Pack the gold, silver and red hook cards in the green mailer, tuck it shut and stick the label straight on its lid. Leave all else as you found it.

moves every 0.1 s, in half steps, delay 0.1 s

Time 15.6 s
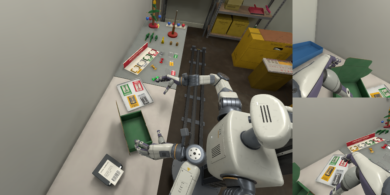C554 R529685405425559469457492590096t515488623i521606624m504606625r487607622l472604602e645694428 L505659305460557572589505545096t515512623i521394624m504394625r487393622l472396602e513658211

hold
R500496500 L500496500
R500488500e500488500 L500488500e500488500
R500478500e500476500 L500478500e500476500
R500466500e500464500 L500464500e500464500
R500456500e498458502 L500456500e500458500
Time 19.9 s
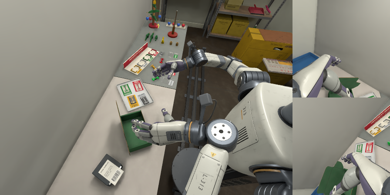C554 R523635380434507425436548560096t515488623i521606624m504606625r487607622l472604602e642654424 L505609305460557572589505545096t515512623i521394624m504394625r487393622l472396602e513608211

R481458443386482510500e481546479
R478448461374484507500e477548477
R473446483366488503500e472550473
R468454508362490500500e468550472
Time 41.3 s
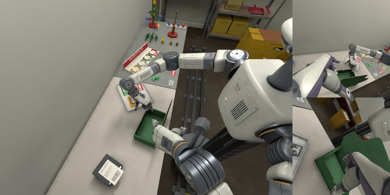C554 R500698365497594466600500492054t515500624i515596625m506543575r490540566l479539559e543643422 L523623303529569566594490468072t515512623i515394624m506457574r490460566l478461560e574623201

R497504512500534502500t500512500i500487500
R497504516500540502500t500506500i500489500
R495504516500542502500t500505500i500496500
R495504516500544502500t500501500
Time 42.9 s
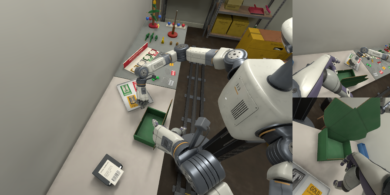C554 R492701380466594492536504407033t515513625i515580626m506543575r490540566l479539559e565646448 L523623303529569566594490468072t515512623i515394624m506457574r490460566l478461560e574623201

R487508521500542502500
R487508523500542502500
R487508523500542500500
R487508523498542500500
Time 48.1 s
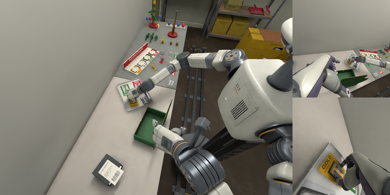C554 R476722406487593535406500466021t515521624i515572625m506544564r491541557l479541552e571659445 L523623304529569566594490468072t515512623i515394624m506457574r490460566l478461560e574623201

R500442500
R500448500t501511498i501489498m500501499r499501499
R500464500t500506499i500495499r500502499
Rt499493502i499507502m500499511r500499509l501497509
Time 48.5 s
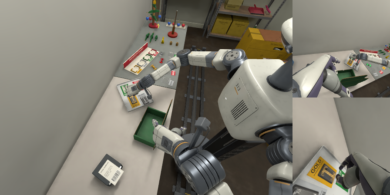C554 R476711406487593535406500466005t516533622i516560623m506545563r490542556l478542551e570655448 L523623303529569566594490468072t515512623i515394624m506457574r490460566l478461560e574623201

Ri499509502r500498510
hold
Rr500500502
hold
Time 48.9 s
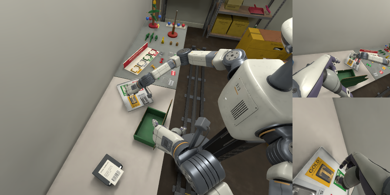C554 R476710406487593535406500466016t515525624i515569625m507544574r490540566l479539560e570655448 L523623303529569566594490468072t515512623i515394624m506457574r490460566l478461560e574623201

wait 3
R504506500500494500500t500488500i500512500
R508512500500490500500
R510514501500488500500
R510512501500490500500
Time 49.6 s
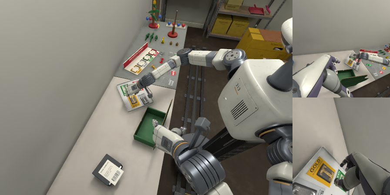C554 R477712406486593535407500462031t515515624i515579625m506544574r490540566l479539560e572655449 L523623303529569566594490468072t515512623i515394624m506457574r490460566l478461560e574623201

R506508500t500499500
hold
hold
hold
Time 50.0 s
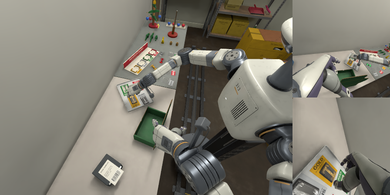C554 R478713406485593534409500459034t515513624i515580625m506544574r490540566l479539560e572655449 L523623303529569566594490468072t515512623i515394624m506457574r490460566l478461560e574623201

R500518500
R500536500
R502550500
R500546502
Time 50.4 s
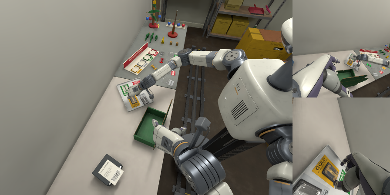C554 R478718406485593534409500459034t515513624i515580625m506544574r490540566l479539560e573657448 L523623303529569566594490468072t515512623i515394624m506457574r490460566l478461560e574623201

R500542500
R500534500
R500520500
hold
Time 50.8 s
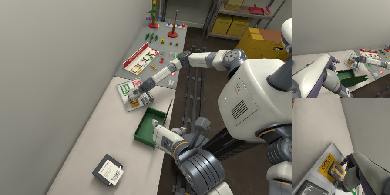C554 R478725406485593534409500459034t515513624i515580625m506544574r490540566l479539560e573660446 L523623303529569566594490468072t515512623i515394624m506457574r490460566l478461560e574623201

hold
R500500500
hold
Rt500512500i500488500
Rt500504500i500496500l500500499
Rt501508499i501493499m500500498r500500498l500500498
Rt501512498i501488498m500500497r500500497l501500497
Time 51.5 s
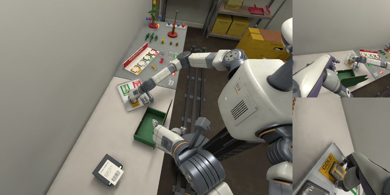C554 R478725406485593534409500459031t514515625i515579626m506544574r490540566l479539559e573660446 L523623303529569566594490468072t515512623i515394624m506457574r490460566l478461560e574623201

Rm500500497r500500497
Rt501511499i501488499m500500497r500500497l501501497
Rt501510499i501491499m500500497r500500497
Rm500500497r500500497l500500498
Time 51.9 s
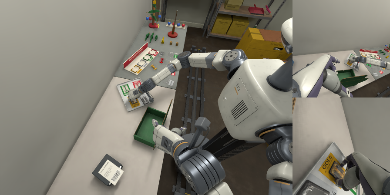C554 R478725406485593534409500459022t515521624i515572625m507544570r490540562l479539556e573660446 L523623303529569566594490468072t515512623i515394624m506457574r490460566l478461560e574623201

R500492500t501511498i501490498m500500497r500500497l500500498
R500472500t501512498i501489498m500500497l500500498
R498452500m500500497r500501497l500501498
R500442500
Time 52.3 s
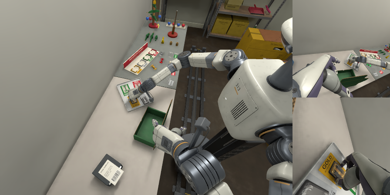C554 R478722406485593534409500459021t515522624i515572625m507544566r490540559l479540553e573658447 L523623304529569566594490468072t515512623i515394624m506457574r490460566l478461560e574623201

R500444500t500511498m500501498l500501499
R500450500
R500464500m500501498r500501499l500501499
R500480500
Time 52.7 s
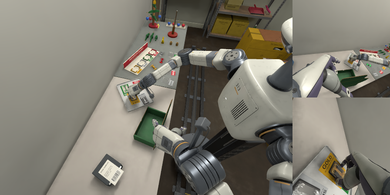C554 R478712406485593534409500459022t515522624i515572625m507545564r490541557l478541552e573655449 L523623303529569566594490468072t515512623i515394624m506457574r490460566l478461560e574623201

hold
Rr499502499
hold
R500500498500498500500
R501494490500490500500
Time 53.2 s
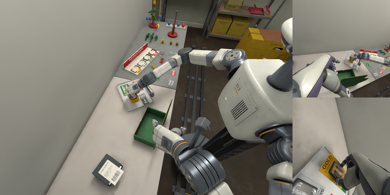C554 R478710405485593534409500459022t515522624i515572625m507545562r490543556l478542551e572655449 L523623303529569566594490468072t515512623i515394624m506457574r490460566l478461560e574623201

R505486480500480500500
R508478469500470500500e497476512
R512474461500462500500
R516472457500460500500
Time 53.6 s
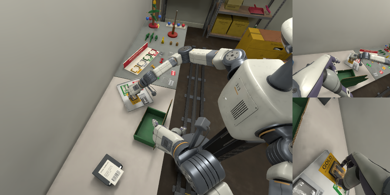C554 R479707400479593531418500443022t515522624i515572625m507545562r490543556l478542551e572651451 L523623303529569566594490468072t515512623i515394624m506457574r490460566l478461560e574623201

R517474453500458500500
R519476453500458500500
R520478455500458500500
R523482453498458498500
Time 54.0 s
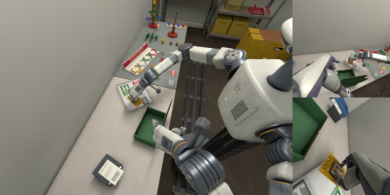C554 R483702391471592524437500422022t515522624i515572625m507545562r490543556l478542551e571647453 L523623303529569566594490468072t515512623i515394624m506457574r490460566l478461560e574623201

R523484451498458498500
R525486451500458500500
R525486449500458500500
R529490448500458500500
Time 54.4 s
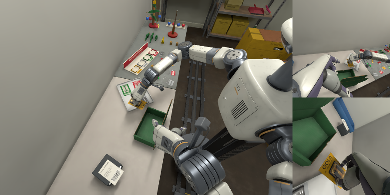C554 R487699381465593515461500408022t515522624i515572625m507545562r490543556l478542551e570645453 L523623304529569566594490468072t515512623i515394624m506457574r490460566l478461560e574623201

R531492448500458498500
R531494450500458500500
R531496450498458500500
R533498448498458500500
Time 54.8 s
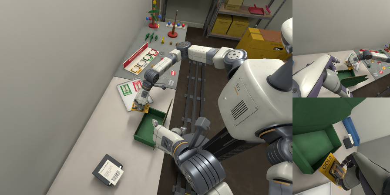C554 R493698370463593505488500401022t515522624i515572625m507545562r490543556l478542551e567645451 L523623303529569566594490468072t515512623i515394624m506457574r490460566l478461560e574623201

R533500448500458498500
R535502448500458498500
R535502448500458500500
R535504450500458500500
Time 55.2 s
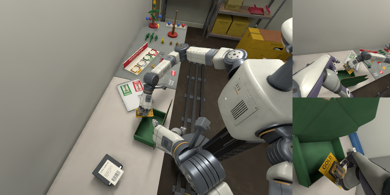C554 R500698360463593494517500401022t515522624i515572625m507545562r490543556l478542551e564647447 L523623303529569566594490468072t515512623i515394624m506457574r490460566l478461560e574623201

R535506450500458500500
R535508450500458500500
R535510450500460500500e474508469
R533524454500462498500
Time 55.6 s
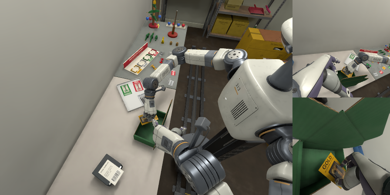C554 R507699349466593484544500410022t515522624i515572625m507545562r490543556l478542551e559649441 L523623304529569566594490468072t515512623i515394624m506457574r490460566l478461560e574623201

R528542462500470498500
R519562477500480500500
R508572492500492500500
R502578498
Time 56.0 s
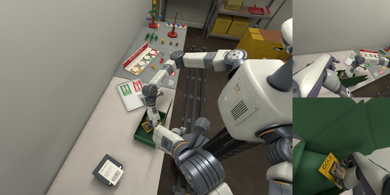C554 R511710344469593479557500418022t515522624i515572625m507545562r490543556l478542551e557654436 L523623303529569566594490468072t515512623i515394624m506457574r490460566l478461560e574624201

R502578500
R502570500
R500558502
R498536500
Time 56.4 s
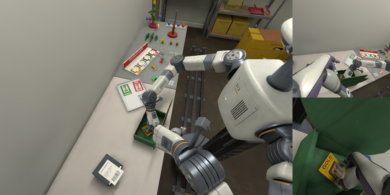C554 R511724344470593479557500418022t515522624i515572625m507545562r490543556l478542551e559661433 L523623303529569566594490468072t515512623i515394624m506457574r490460566l478461560e574624201

hold
hold
hold
hold
hold
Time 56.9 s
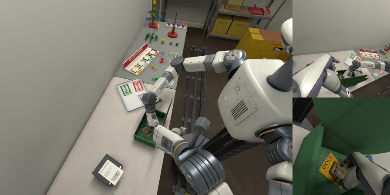C554 R511725344469593479557500417022t515522624i515572625m507545562r490543556l478542551e560661432 L523623304529569566594490468072t515512623i515394624m506457574r490460566l478461560e574624201

Rt501505499i501494499
Rt501500500i500499500
Rt500498500i500502500
Rt500496500i500504500
Rt500493500i500508500m500499503r500499502l500499502
Ri500506500m500499506r501496503l500499504
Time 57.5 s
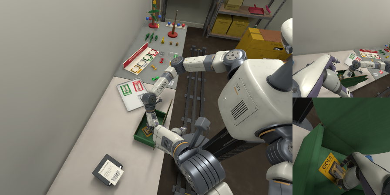C554 R511725344469593479557500417027t515519624i515575625m507545562r490543556l478541551e559661432 L523623303529569566594490468072t515512623i515394624m506457574r490460566l478461560e574624201

Rt500496500m500500507r500499505l500499503
Rm500500506r500499503l501499505
R500486500m500500505r500501505e496488506
R500460500m500499504l501499504e493476512
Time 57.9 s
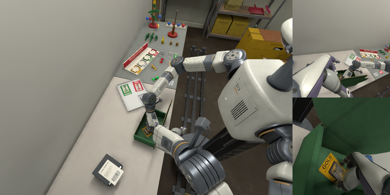C554 R511725344469593479556500417034t515513624i515580625m507544571r490541561l478540556e559661432 L523623303529569566594490468072t515512623i515394624m506457574r490460566l478461560e574623201

R500428500r500501503l500500502
R502404500r500500502l500500501
R498396506500504498500
R497406516498512494500r500499501
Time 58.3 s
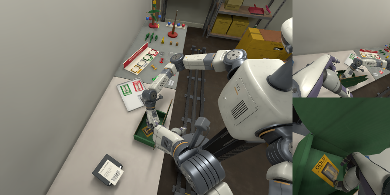C554 R511711344469593479556500417034t515513624i515580625m507543574r490541565l478539559e557654436 L523623303529569566594490468072t515512623i515394624m506457574r490460566l478461560e574623201

R494436530497522488500r500499501
R490464541495530484500
R491486547495536482500m500500501e524482537
R491494549495538482500
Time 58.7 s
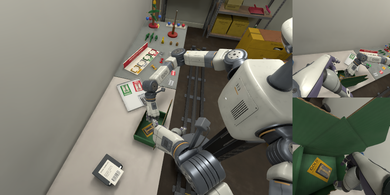C554 R510699350474595481542494410034t515513624i515580625m507543574r490540566l478539559e561649443 L523623303529569566594490468072t515512623i515394624m506457574r490460566l478461560e574623201

R491496547495536482500
R491498547495536482500
R489500547497536482500
R491502549497536480500
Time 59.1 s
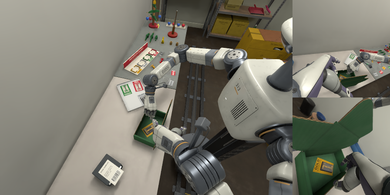C554 R508698359481597484517487402034t515513624i515580625m507543575r490540566l478539559e566647449 L523623303529569566594490468072t515512623i515394624m506457574r490460566l478461560e574623201

R489502549495536482500
R489504549495536482500
R489506549495536482500
R491508549497536482500
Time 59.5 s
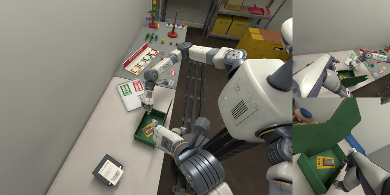C554 R506699369489598485491484402034t515513624i515580625m507543575r490540566l478539559e572646454 L523623303529569566594490468072t515512623i515394624m506457574r490460566l478461560e574623201

R491508549497536482500
R491510547497536482500
R489512549495538482500
R491514549495536482500
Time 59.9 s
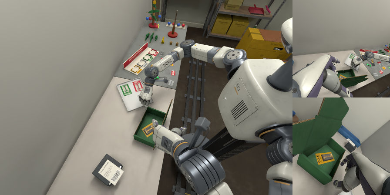C554 R505701378498599484466484407034t515513624i515580625m507543575r490540566l478539559e577644458 L523623303529569566594490468072t515512623i515394624m506457574r490460566l478461560e574623201

R489516549495538482500
R491518549497536482500e519486515
R489520549497536482500e515484513
R489520551495536482500
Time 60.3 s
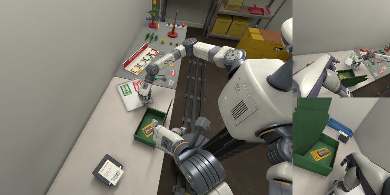C554 R503704388505598480442487420034t515513624i515580625m507543575r490540566l478539559e580642460 L523623304529569566594490468072t515512623i515394624m506457574r490460566l478461560e574623201

R491522549495536482500
R493524548497536482500
R491524549497536482500
R491526549497536482500
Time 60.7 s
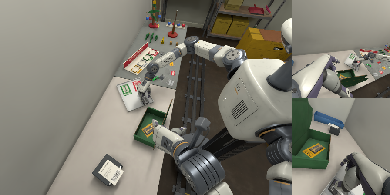C554 R502708397511596475423493437034t515513624i515580625m507543575r490540566l478539559e583640462 L523623304529569566594490468072t515512623i515394624m506457574r490460566l478461560e574623201

R492524542497532484500
R494522534497526488500
R495514522498516494500
hold
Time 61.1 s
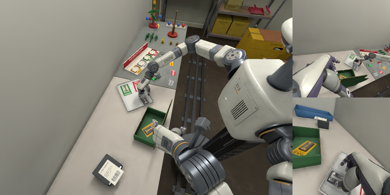C554 R501713405515594470411499454034t515513624i515580625m507543575r490540566l478539559e585641463 L523623304529569566594490468072t515512623i515394624m506457574r490460566l478461560e574623201

hold
R500498500500500500500
hold
R500502500
R500518500
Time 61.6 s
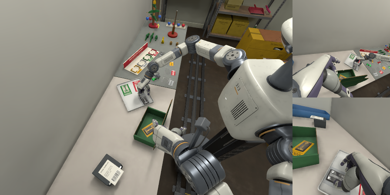C554 R500713406515594469410500455034t515513624i515580625m507543575r490540566l478539559e585640463 L523623303529569566594490468072t515512623i515394624m506457574r490460566l478461560e574623201

R502536500
R502546500500502500500
R502546500
R500542500
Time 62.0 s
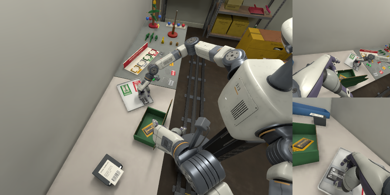C554 R501720406515594469410500456034t515513624i515580625m507543575r490540566l478539559e584644461 L523623304529569566594490468072t515512623i515394624m506457574r490460566l478461560e574623201

R500536502
R500522500
hold
hold
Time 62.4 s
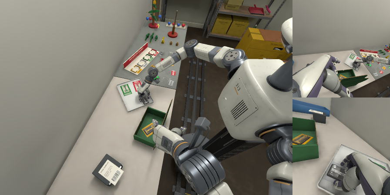C554 R501725406515594469410500456034t515513624i515580625m507543575r490540566l478539559e584647460 L523623304529569566594490468072t515512623i515394624m506457574r490460566l478461560e574623201

hold
Rt500506500i500494500
Rt500501500i500497500
Rt500506500i500495500m500500498r500500499
Rt501510499i501491499m500500497r500500497l501500497
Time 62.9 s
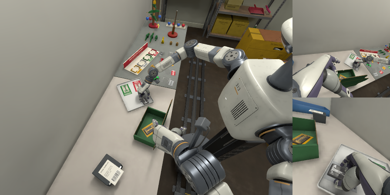C554 R501725406515594469410500456029t515516624i515577625m507543574r490540566l478539559e584647460 L523623303529569566594490468072t515512623i515394624m506457574r490460566l478461560e574623201

Rt501513498i501489498m500500497
Rm500500497r500500497
Rt501513498i501489498m500500497r500500497l501500498
Rm500500497l501501498
